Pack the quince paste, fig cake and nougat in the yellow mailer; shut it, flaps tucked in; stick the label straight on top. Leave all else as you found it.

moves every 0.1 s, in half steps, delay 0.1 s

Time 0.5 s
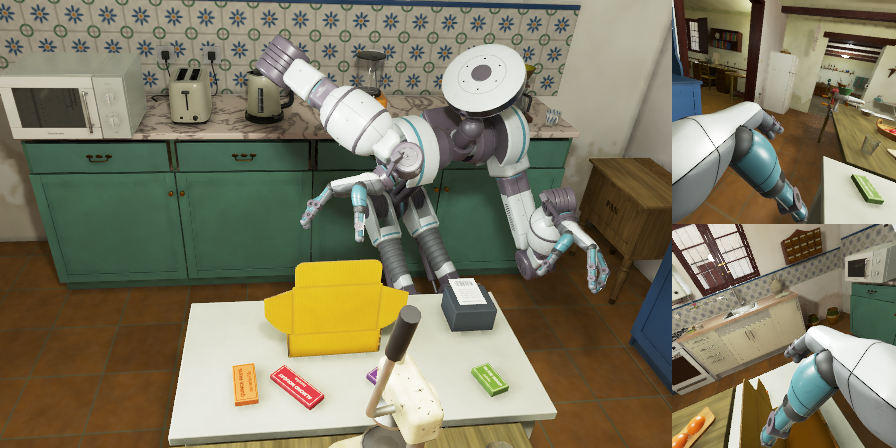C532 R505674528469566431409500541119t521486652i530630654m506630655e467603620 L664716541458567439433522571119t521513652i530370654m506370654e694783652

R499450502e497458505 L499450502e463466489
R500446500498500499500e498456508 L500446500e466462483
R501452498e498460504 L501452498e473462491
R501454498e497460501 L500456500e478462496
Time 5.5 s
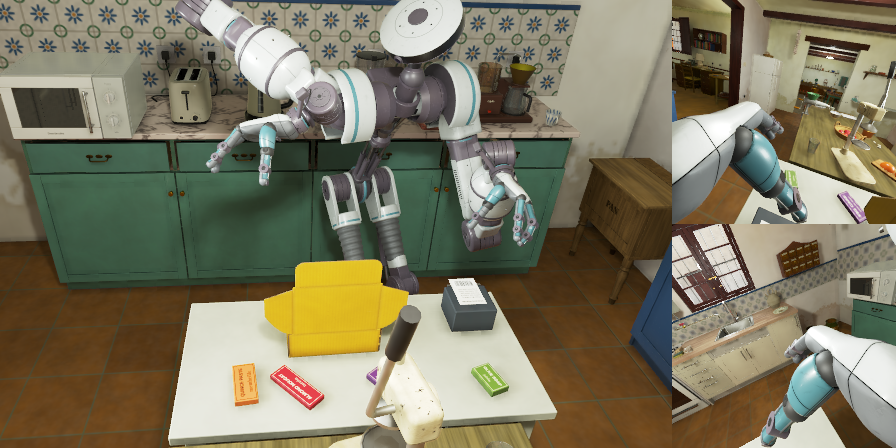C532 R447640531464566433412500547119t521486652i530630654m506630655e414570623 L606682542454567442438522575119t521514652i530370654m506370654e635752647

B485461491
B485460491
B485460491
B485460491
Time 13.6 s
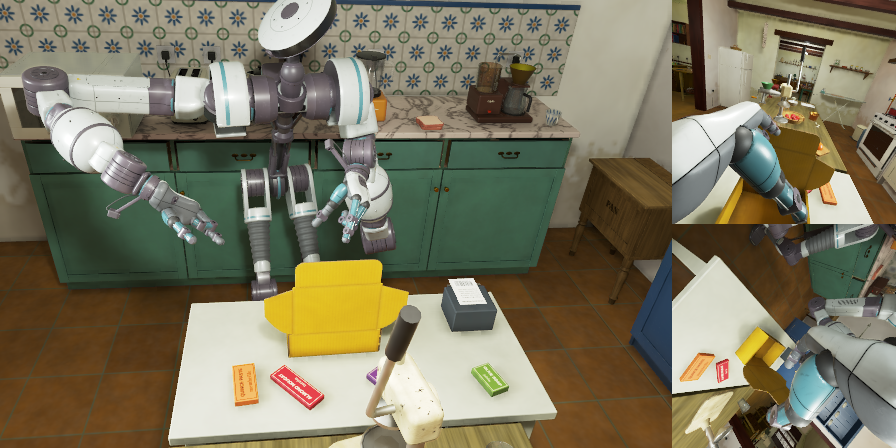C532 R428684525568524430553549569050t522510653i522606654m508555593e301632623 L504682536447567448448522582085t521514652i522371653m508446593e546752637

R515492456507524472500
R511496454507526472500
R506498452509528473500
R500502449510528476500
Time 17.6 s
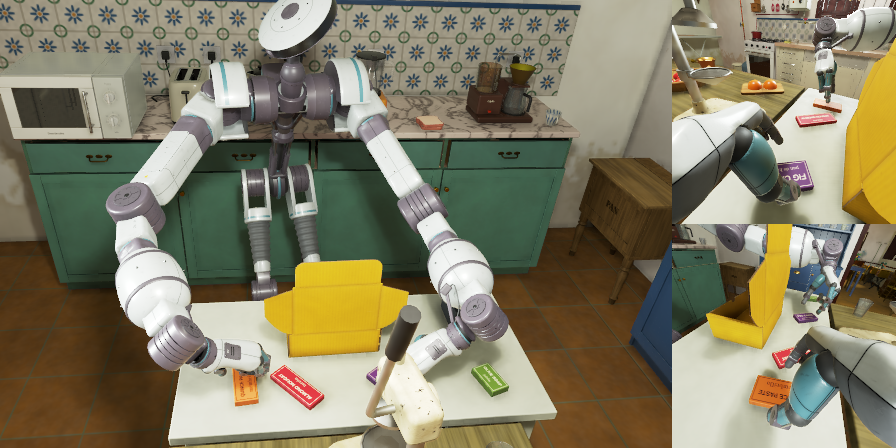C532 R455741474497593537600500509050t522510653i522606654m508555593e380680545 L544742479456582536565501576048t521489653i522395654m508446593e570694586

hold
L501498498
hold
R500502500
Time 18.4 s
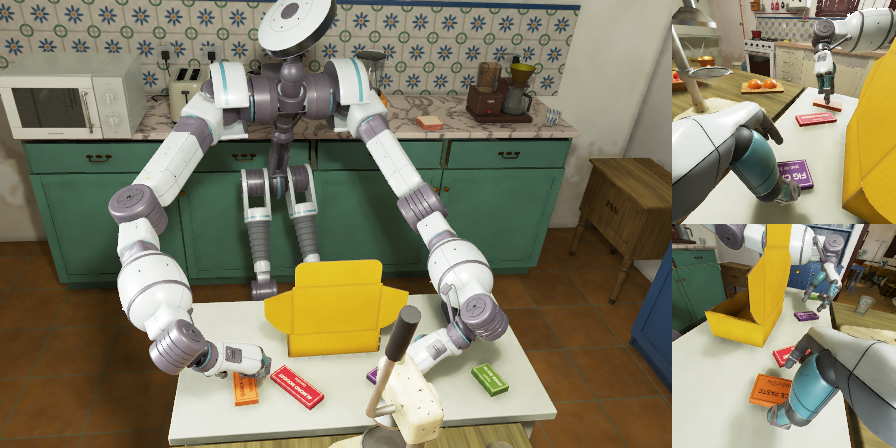C532 R455744474496593537600500510048t522511653i522604654m508555593e382681545 L544741479457583536565501576048t521489653i522395654m508446593e569694586

R504536502t500505500i500494500
R501530503t500504500i500495500
R498524504t500504500i500495500
R499516502t500504500i500496500
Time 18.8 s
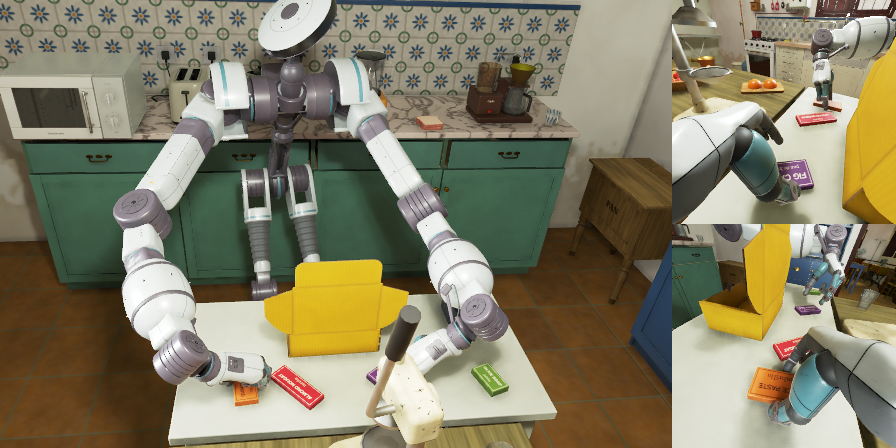C532 R456751474497593538600500509039t522516653i522597654m508555593e384685546 L544741479457583536565501576048t521489653i522395654m508446593e570694586

R499514502t499504500i500496500e501498498
Ri500496500
Rt499505500i500495500
Rt499505500
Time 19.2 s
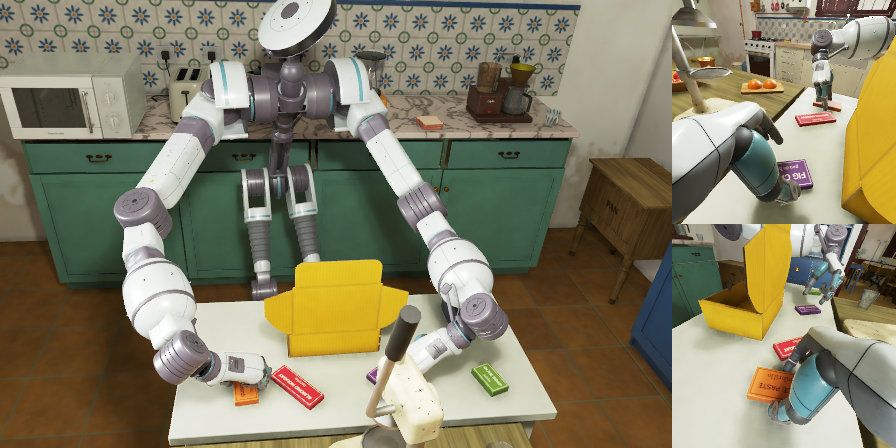C532 R456751474497593537600500509039t522516653i522596654m508555593e384684545 L544741479457583536565501576048t521489653i522395654m508446593e569694586

hold
R497508501
R497502501t499506500
Rt499500500i500495500
Ri500495500
Rt499504500i500497500
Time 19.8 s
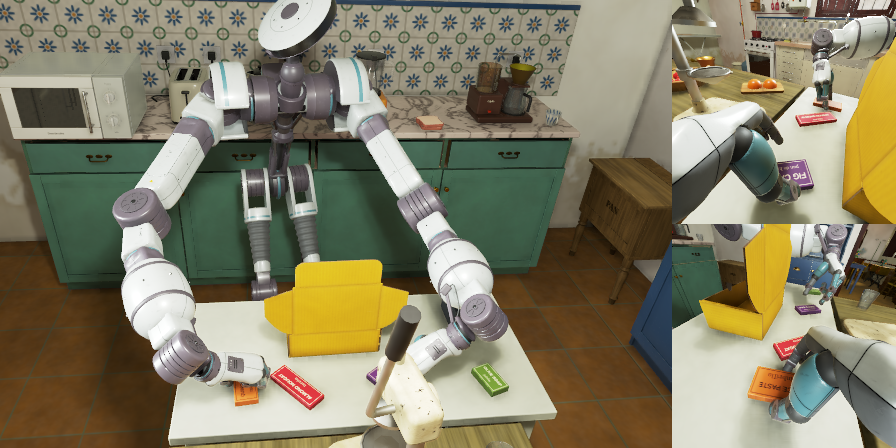C532 R456751474497593537600500509035t522519654i522593655m508555593e383684545 L544742479457583536565501576048t521489653i522395654m508446593e569694586

Rt500510499i501493499m500500497
Rt501515498i502489498m500499496
hold
R500500500t501515498i502487498m500500496
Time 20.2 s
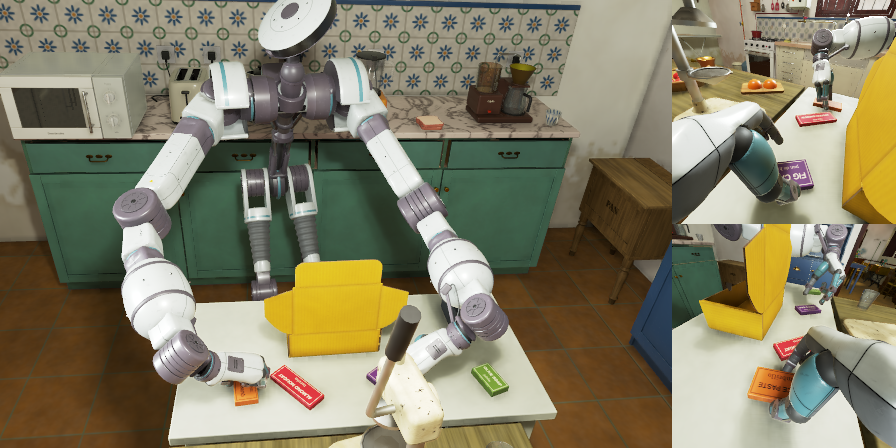C532 R456751474497593537600500509032t522520653i522591655m509555590e383684545 L544741479457583536565501576048t521489653i522395654m508446593e569694586

R500490500i501487498m500500496
R500474500m500500496
R497446501500502500500m500500496
R495424506500508500500
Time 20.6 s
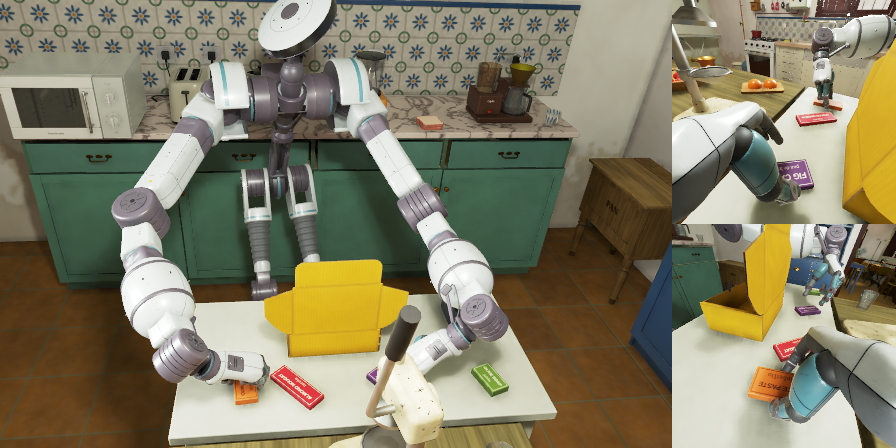C532 R456749474497593537600500509031t522521653i522590654m509554586e383683545 L544742478457583536565501576048t521489653i522395654m508446593e569694586

R488406512500516500500m500500496e433466514
R480398519501526498500e412458521 L499500502
R474400525502532496500m500501497
R475410532504536497500
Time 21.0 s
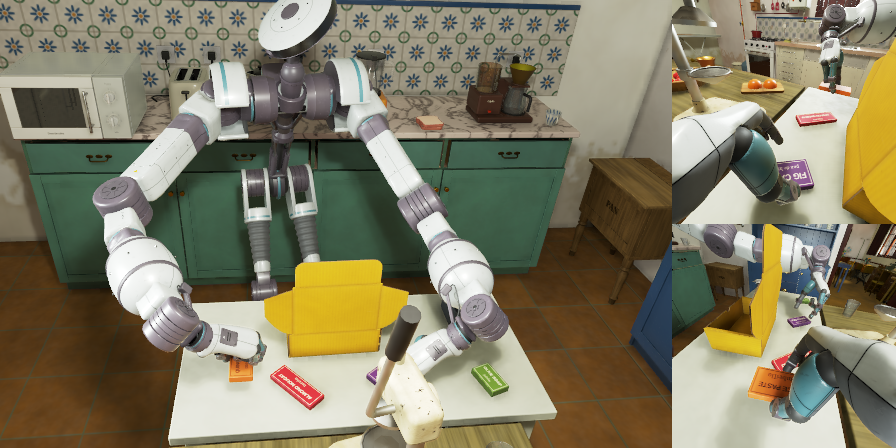C532 R454730477501593537600500497031t522521653i522590655m509554581e369676548 L544742479457582536565501576048t521489653i522395654m508446593e570694586

R478416536503538499500
R483420539501538498500
R490426544502538496500e418464549
R496432549502538496500
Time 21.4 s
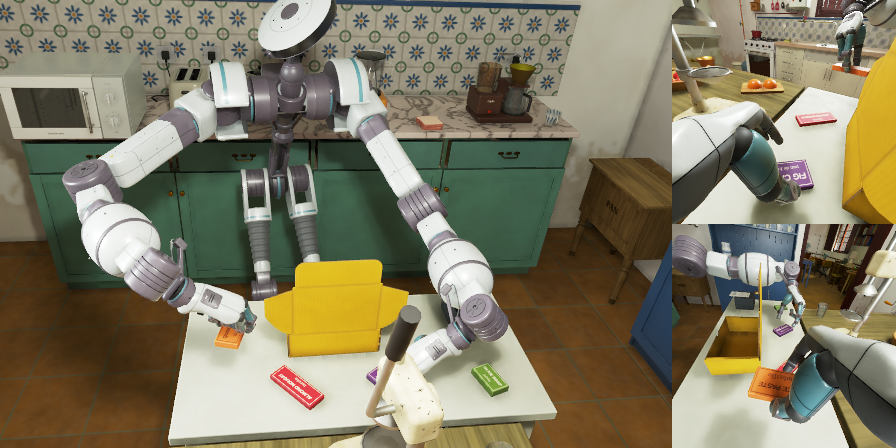C532 R449712484512593536595500470031t522521653i522590655m509555580e349669558 L544742479457582536565501576048t521489653i522395654m508446593e570694586

R503440553501538498500
R514450558501538498500
R526460561499536497500
R535472564499536497500
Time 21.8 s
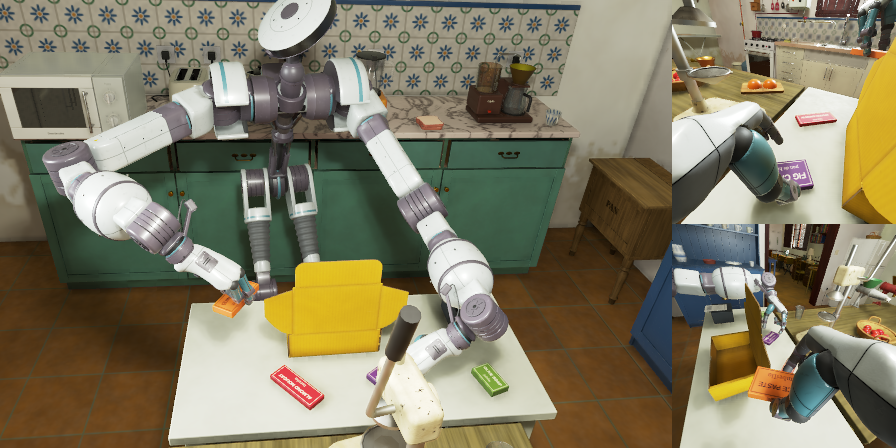C532 R451699496523592531583498444031t522521653i522590655m509555580e334662569 L544741479457583536565501576048t521489653i522395654m508446593e569694586

R546486565500538500500
R558498564500538500500
R569512563500538500500e505492494
R576524559499538502500e522504477
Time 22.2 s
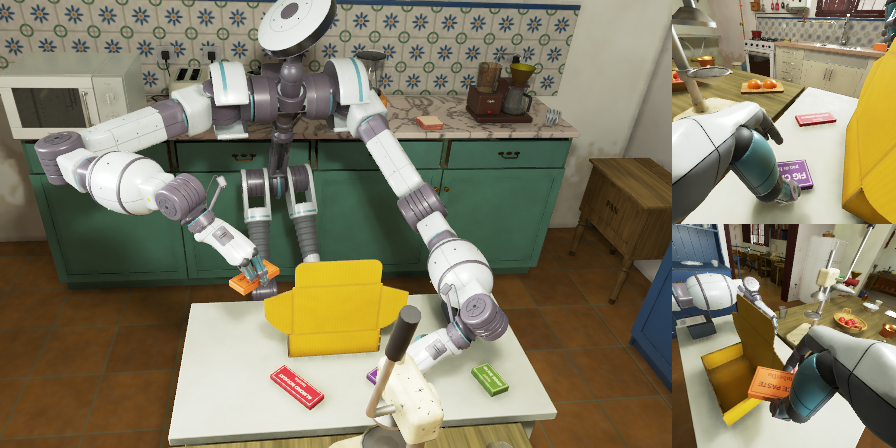C532 R461696510531592523565497424031t522521653i522590655m509555580e328659574 L544741479457583536565501576048t521489653i522395654m508446593e569694586

R582534551499536502500
R587542545502536501500
R590548535502536501500
R591554527501536503500e589550437
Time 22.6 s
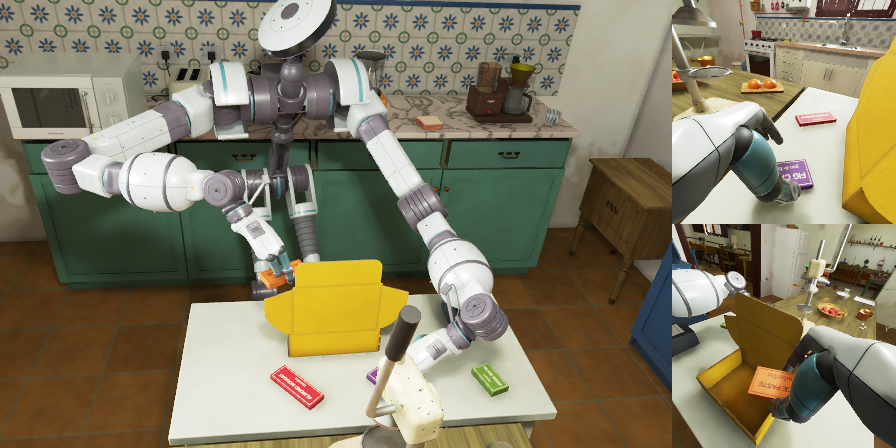C532 R478703521536592514542498409031t522521653i522590655m509555580e336663567 L544741479457583536565501576048t521489653i522395654m508446593e570694586

R590560517501534503500
R586564511501530503500
R574570503501526503500
R557566497501522503500e578552473
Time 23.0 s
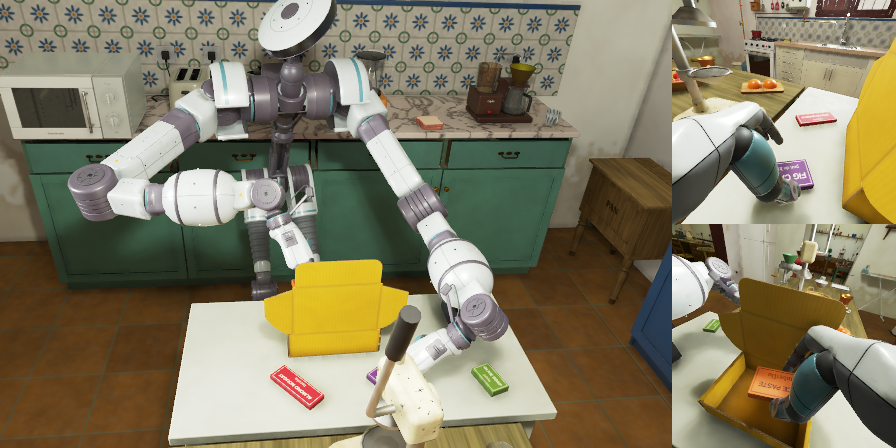C532 R497715525538592507519500402031t522521653i522590655m509555580e356675555 L544742479457583536565501576048t521489653i522395654m508446593e570694586

R534552494499512502500e546532487
R514534494499506502500
R502516496
hold
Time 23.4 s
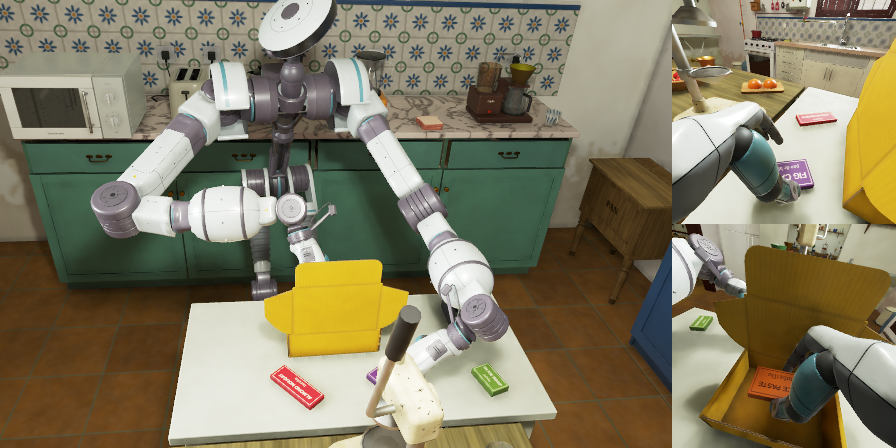C532 R506726524537593503508500400031t522521653i522590655m509555580e367683551 L544742479457583536565501576048t521489653i522395654m508446593e570694586

hold
hold
R501510498
R500520496
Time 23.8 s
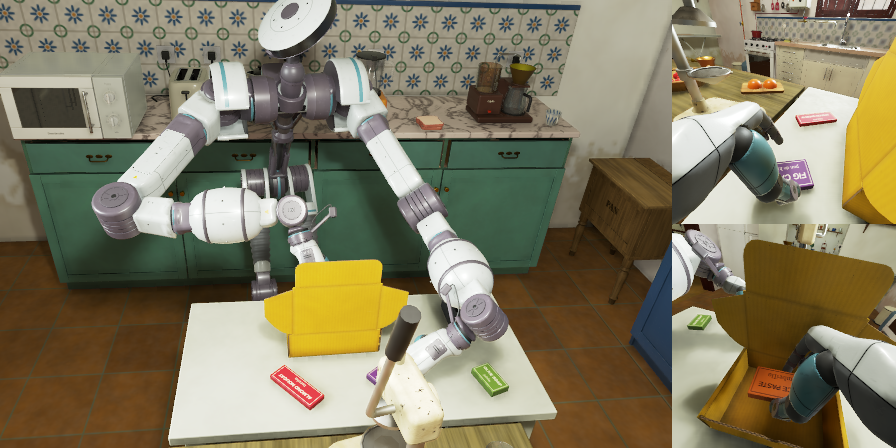C532 R506727523537593503508500400031t522521653i522590655m509555580e368684551 L544742479457583536565501576048t521489653i522395654m508446593e570694586

R500532496
R500542496
R499554497e498520508
R498560499e497522510
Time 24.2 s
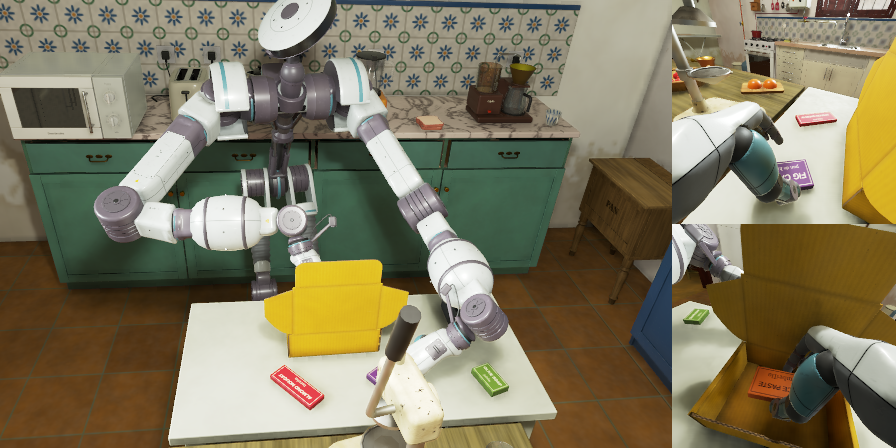C532 R506735522537593503508500400031t522521653i522590655m509555580e368687553 L544742479457583536565501576048t521489653i522395654m508446593e570694586

R498558499e498526513
R499554502e501526512
R499542502e500518509
R499532502t500510499i501490499m500500499e499514506
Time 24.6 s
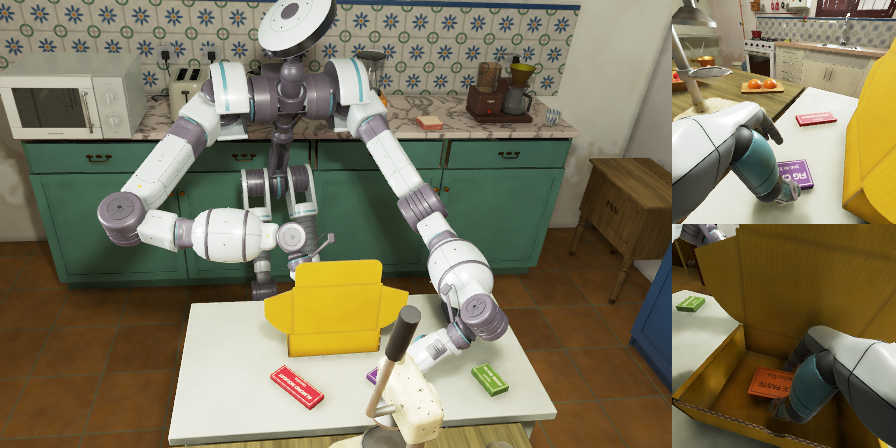C532 R506748522537593503508500400031t522521653i522590655m509555580e368692555 L544742479457583536565501576048t521489653i522395654m508446593e570694586

R498522499t500503500i500497500e500508504
R500516500t500499500i500501500m500500501
Rm500500501
Ri500502500
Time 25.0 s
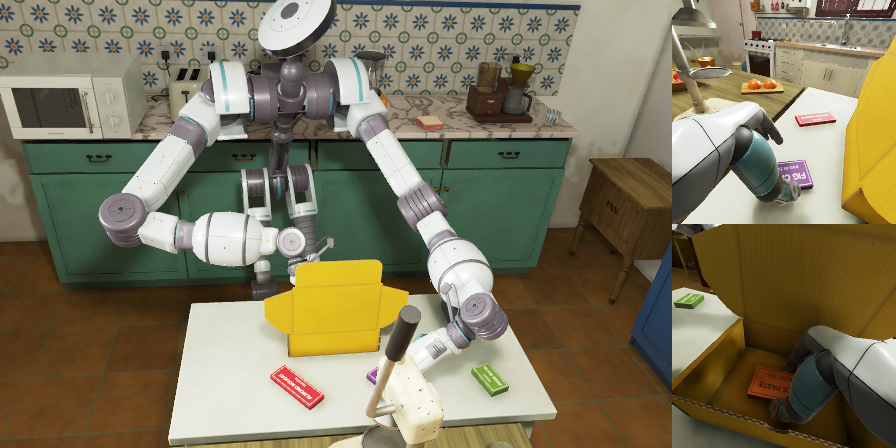C532 R506750522537593502508499400033t522519653i522590654m509555579e368694556 L544741479457583536565501576048t521489653i522395654m508446593e570694586

Rt500499500i500502500
Rt500498500i499505500
Rt500495500i499509500m500499504
R500512500t499495500i499511501m500500507
Ri499512501m500499509
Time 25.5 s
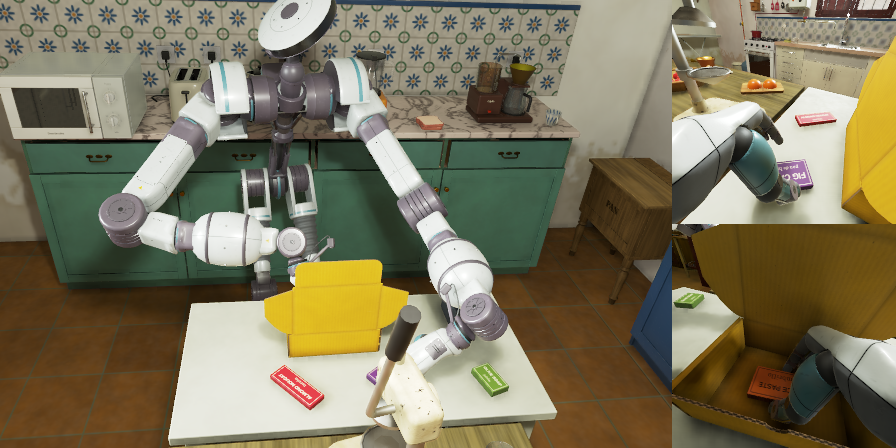C532 R506750522537593502508500400035t522518653i522592654m509555581e368694556 L544741479457583536565501576048t521489653i522395654m508446593e570694586

R498510499i499512501m500500507 L501502498
R498500499t499498500i499513501m500500506 L501512498
R499486497i498512500 L502522501t500498500i500502500
R502456496t500502500 L500536504501502498500t500495500i500506500
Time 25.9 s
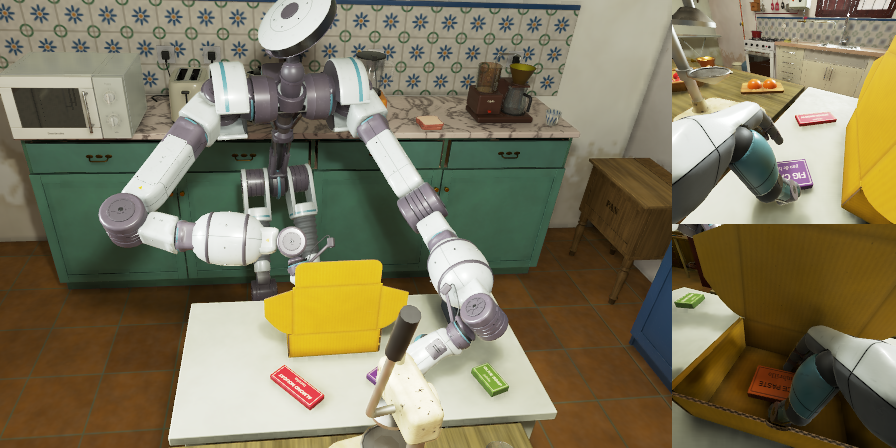C532 R506750523537593502508499400043t521514653i522601655m509554591e368694556 L544742479457583536565501576048t521489653i522395654m508446593e569694586

R501428498t500502500i500502500m500500501e499464484 L499544506t500495500
R500408500t500506500i501495500m500500499e498454481 L496542507500502500500t500495500i500506500
R499400502500498500500t500499500i501497500m500500501e495452482 L496536507t500496500i500505500
R492396507496490500500i501496500e484448488 L496526503t500496500i500505500
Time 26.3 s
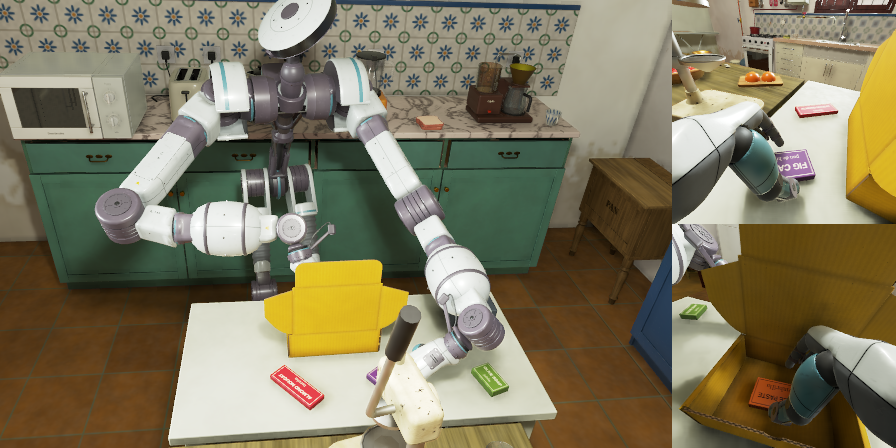C532 R506737522537593502507500400044t521516653i521606655m509554592e367688553 L544751480457583537566500576040t521484653i522401654m508446593e567695586

R483396512491482500500m500500501e470444494 L499520502t500496500i500504500
R476394513488476501500e457438501 L500510500t499496500i500499500
R473396509488470501500i500499500e449436509
R470396501487466500500e444436515 Lt498496500
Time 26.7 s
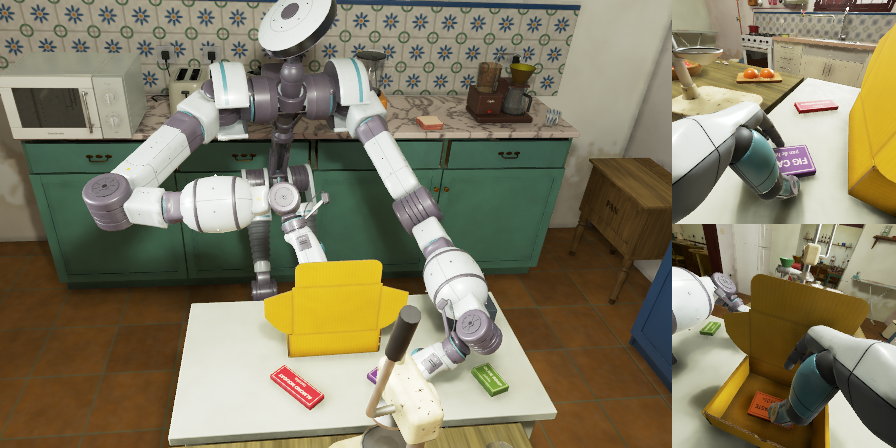C532 R503714525537593501519493402043t521514653i522602655m509554593e362676552 L544754480458583537566500575035t523481653i522405654m508446593e566695585

R470404494487466500500e444438519 Lt498495500
R470410488487466500500e447442523
R471414481488464501500 Lt498495500
R471426473490462502500
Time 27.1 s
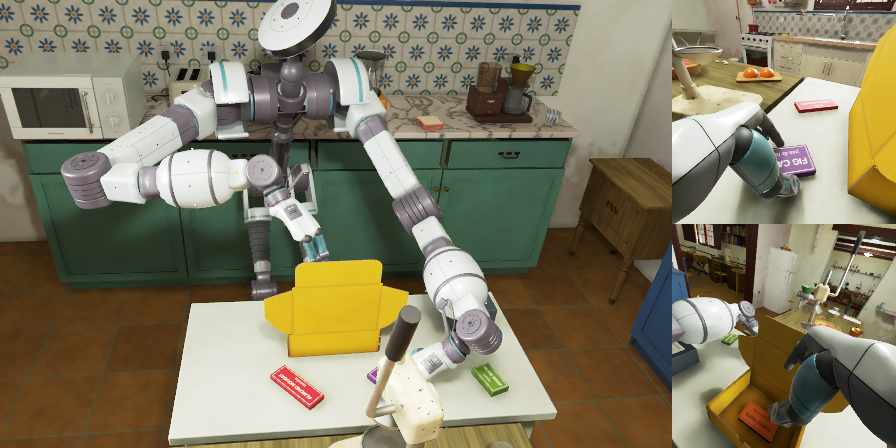C532 R496693525535594499542483411043t521514653i522602655m509554593e350663555 L544754480458583537566499575035t524480654i522403654m508446593e566695585

R474436463490462502500 Lt498495499
R475446455493462501500
R477456447493464501500 Lt498499499
R480466441492464503500 Lt498495499i500504500m500500499
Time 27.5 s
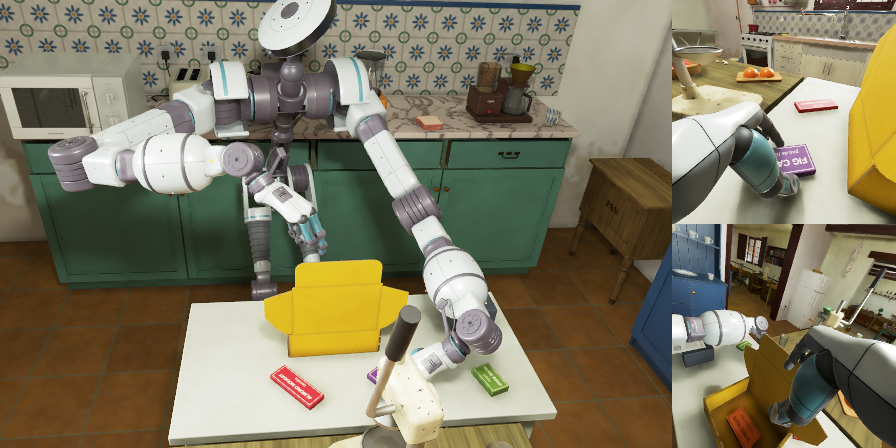C532 R490679518533594502566478428043t521514653i522602655m509554593e343654559 L544754480458583537566500575034t524479653i522403654m508446593e566695585

R482476440494462504500 Lt498490499i500509499m500501496
R485488439494462504500e515494487 Lt499486499i501512499
R487500440493464505500 Lm500500496
R489514441492464507500 Lt498486498i501512499m500500496
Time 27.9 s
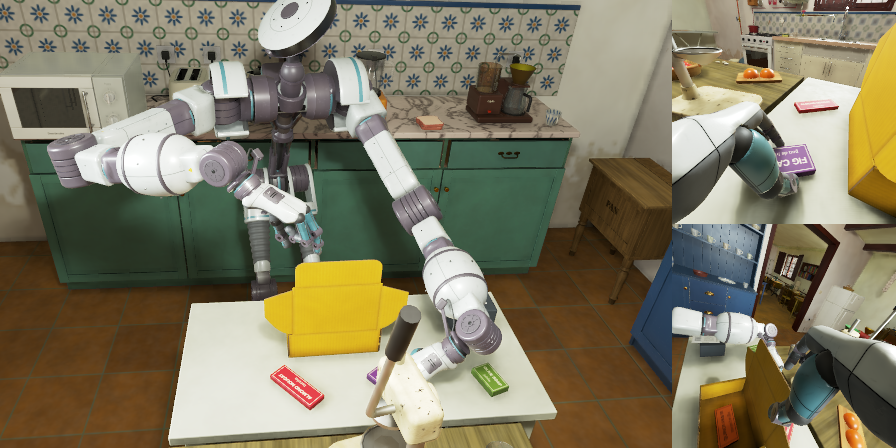C532 R486673506529596505583477450043t521514653i522602655m509554593e345652558 L544754480458583537566500575031t524478653i522406654m508446590e566695585

R492524447493462505500 Lt498486498m500500496
R494534453495462506500 Li501513499m500500496
R496544458494464508500 Lm500500496
R501554462492464507500
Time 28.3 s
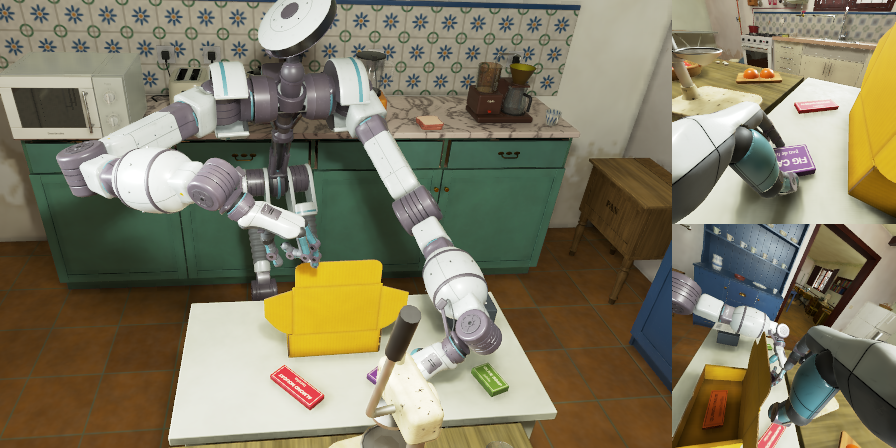C532 R484677495523597507595479476043t521514653i522602655m509554593e353656553 L544754480458583537566500575029t524477653i522407655m508446585e566696585

R502560468490464506500e547522476 Lt498485498m501500496
R502566472492462507500e546520478
R503568475492462507500e551522478
R506572478493464505500e553526479 Li502512498m500498498
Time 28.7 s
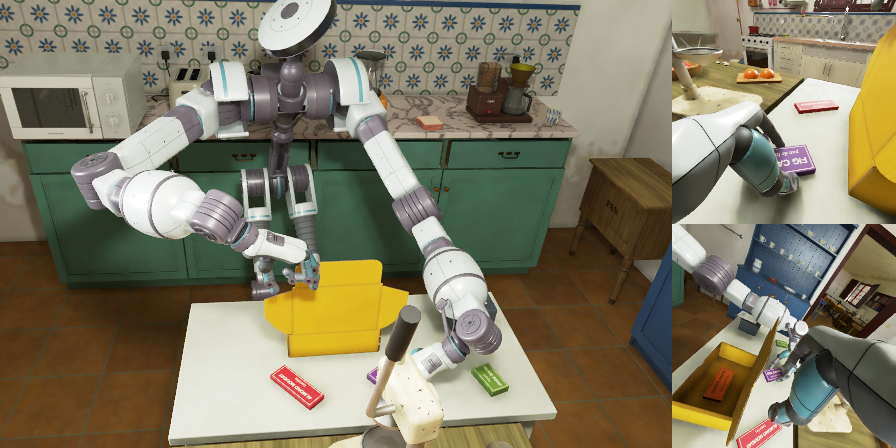C532 R483689488516598506599483504043t521514653i522602655m509554593e363661548 L544754480458583537566500575029t524476654i521407655m509446580e566696586

R506572478491464505500
R506574478490464506500
R507574481490464506500
R507572481491464505500
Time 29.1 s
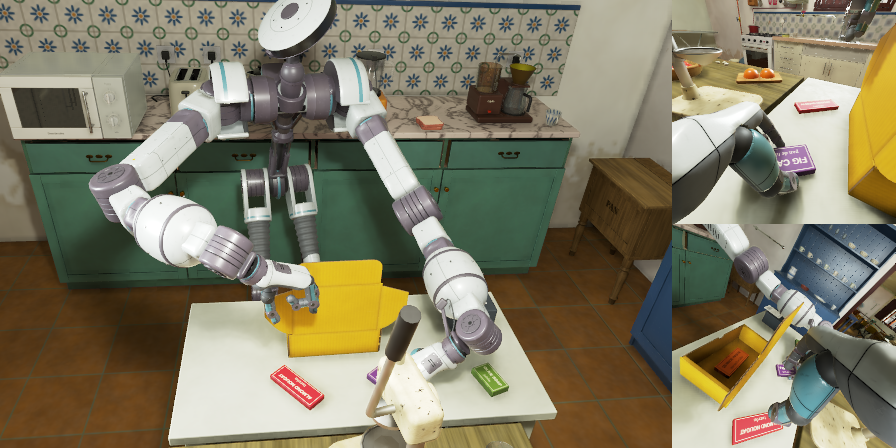C532 R484705483511599504594488532043t521514653i522602655m509554593e374667544 L544754480458583537566500575030t524476654i522407655m509444579e566696585

R508572479491464505500e559512484
R508572479491464505500
R508574479490464506500
R507578481491464505500
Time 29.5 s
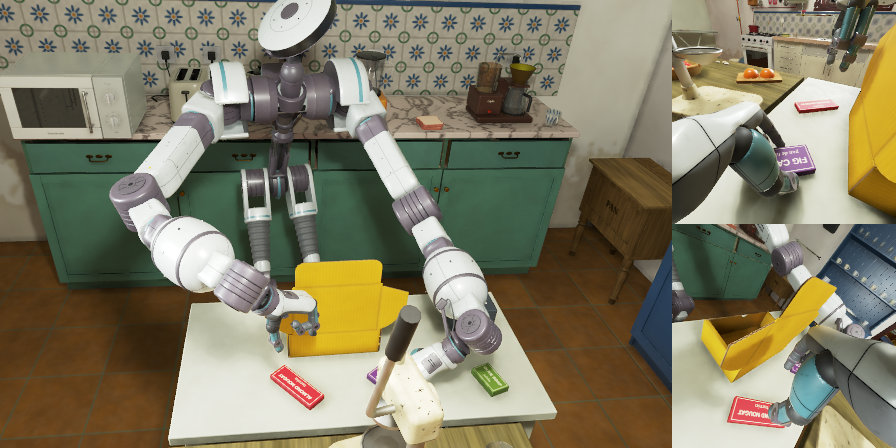C532 R486720479508600500582494557043t521514653i522602655m509554593e387671541 L544754480458583537566500575030t524476654i522407655m509444579e566696585

R506576483493468505500
R504560487494480504500
R504538493496490503500e523504498
R500518496
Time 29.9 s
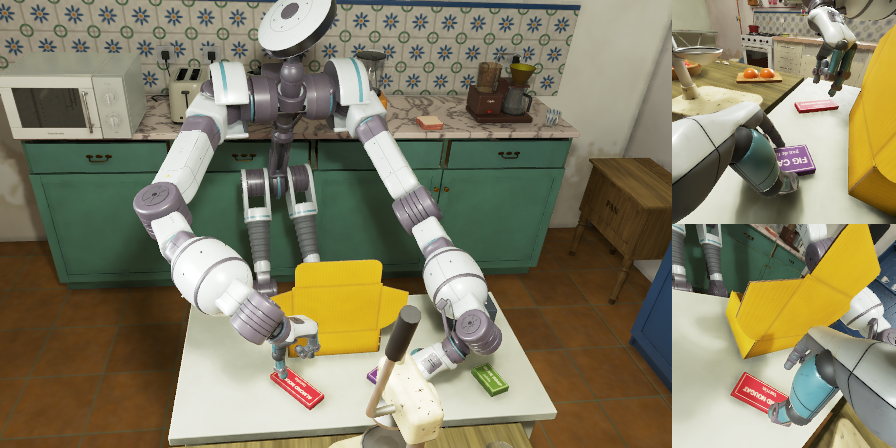C532 R487736475506600496568499574043t521514653i522602655m509554593e400676539 L544754480458583537566500575030t524476654i522407655m509444579e566696585

hold
hold
hold
L500498500
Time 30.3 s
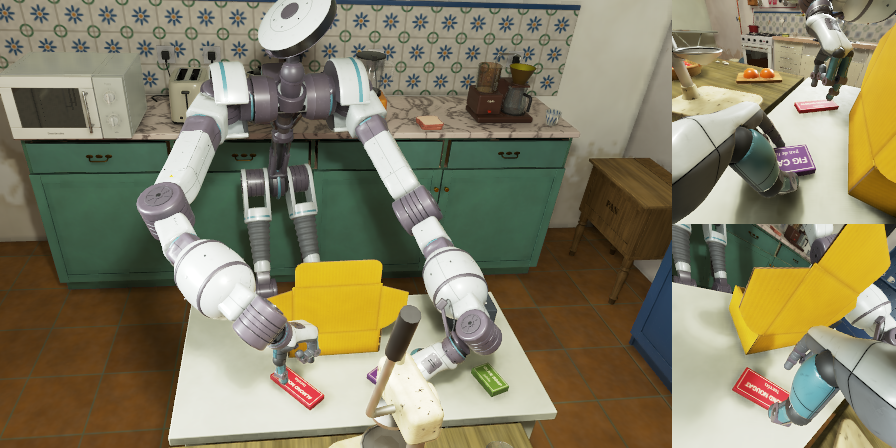C532 R487738475505600496566500575043t521514653i522602655m509554593e401676539 L544754480458583537566500575030t524476654i522407655m509444579e566695585

L500484500
L498456499
L498426499499498502500
L496404498500492500500e538496518
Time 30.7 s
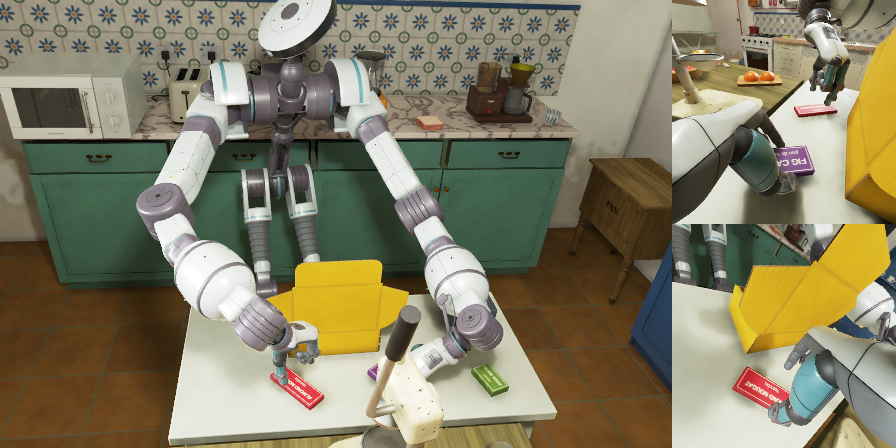C532 R487738474505600496567500575043t521514653i522602655m509554593e401676539 L544748480458583537566500576029t521475653i522407655m509444579e568696587

R499500502 L492394498502488501500t502487498e541494520
L490390497501486503500e536494518
L487394498501486503500e531494515
L486394502501484503500e529492514
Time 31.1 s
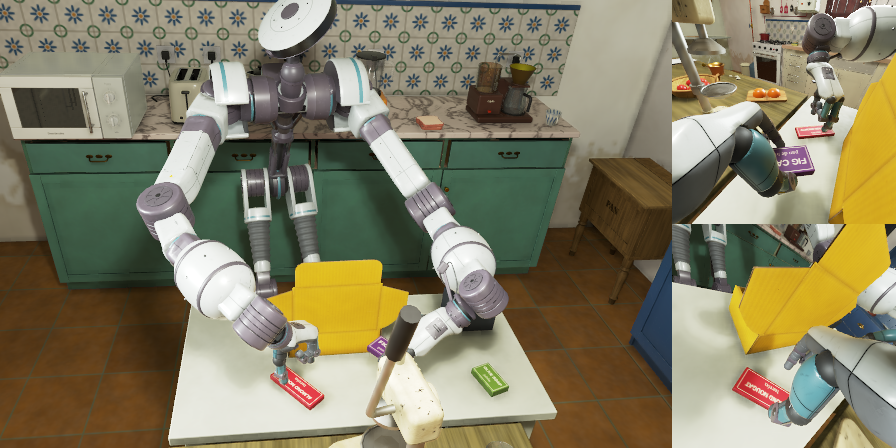C532 R487738474505600496567500575043t521514653i522602655m509554593e401676539 L542725480454583533559500581029t522475653i522407655m509444579e576696591

L484392506501484503500e527490513
L482392509501482503500e527488513
L482396514503482504500
L479398521503482504500
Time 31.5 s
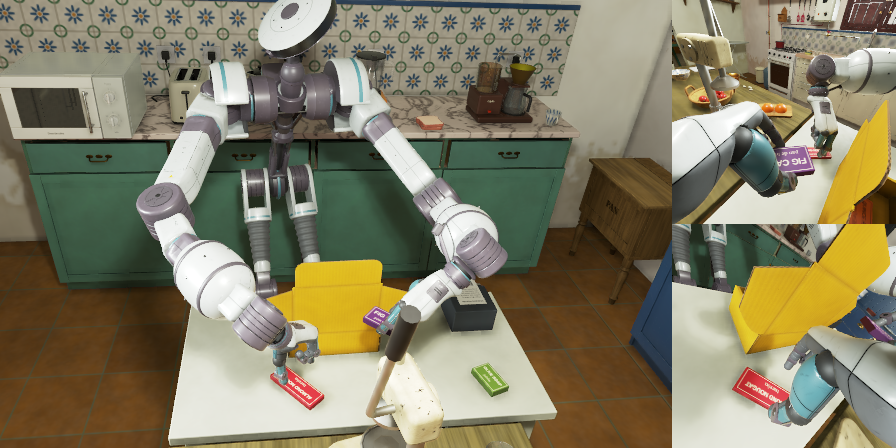C532 R487738474505600496567500575043t521514653i522602655m509554593e401676539 L538702481450582528548500588029t522475653i522407655m509444579e582693594

L478400527501482503500
L475402537499482502500
L473406547501482503500t503487498i501512498
L469418563500480504500
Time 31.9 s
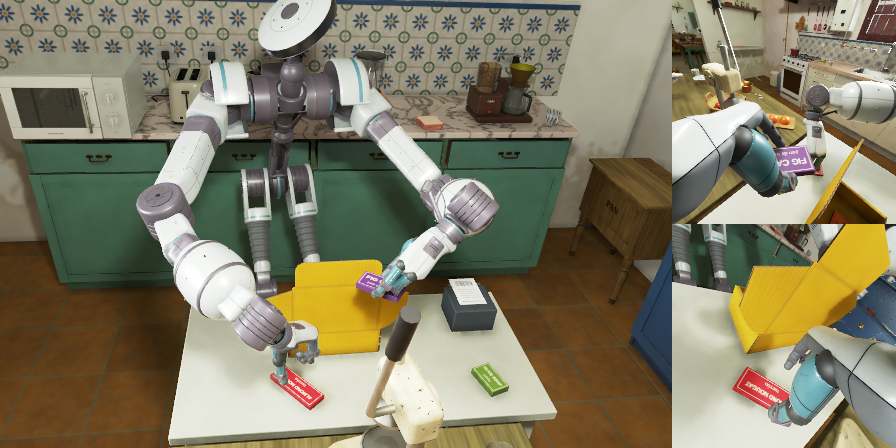C532 R487738474505600496567500575043t521514653i522602655m509554593e401676539 L532681487446581520535500594029t522475653i522407655m509444579e588691597

L466434575498480504500
L464460587499480502500e542522551
L461482594497480501500e542528560
L462514597497480501500
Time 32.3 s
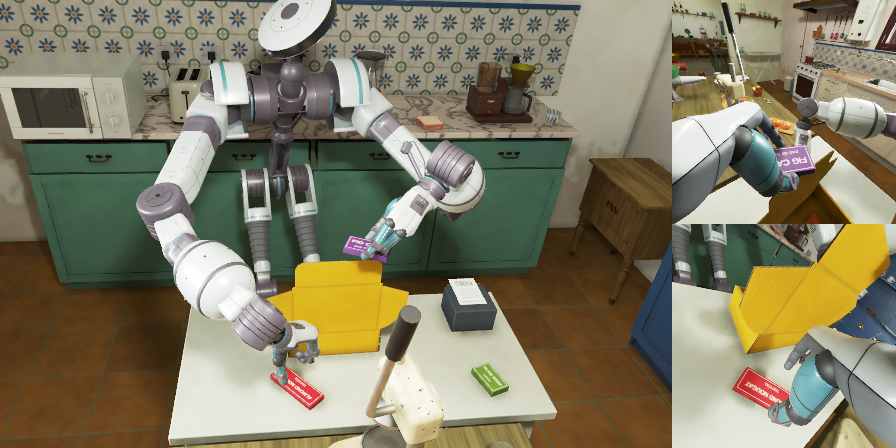C532 R487738474505600496567500575043t521514653i522602655m509554593e401676539 L524669504443581510519501598029t524475654i522407655m509444579e596694606

L461534592498482499500
L465560581500482500500
L468576566502482501500
L473590547503484499500
